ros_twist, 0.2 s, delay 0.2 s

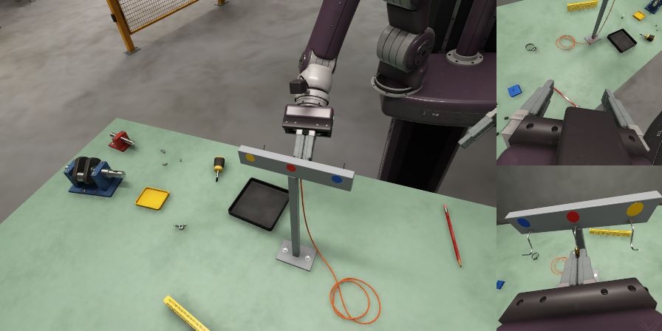R 442 -410 280, 85 -7 -52, -9 -100 -1, 5. L 333 -43 227, 38 -64 -67, -86 -51 0, 94. Camera 874 -365 752, -65 -23 -72, -20 97 -13

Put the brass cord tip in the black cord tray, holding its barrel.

right_twist: {linear: {x: -0.010, y: 0.003, z: 0.007}, angular: {x: 0.08, y: 0.38, z: 0.00}}
right_gripper: {position: 0.000}
left_twist: {linear: {x: 0.000, y: 0.000, z: 0.000}, angular: {x: 0.00, y: 0.00, z: 0.00}}
left_gripper: {position: 0.094}
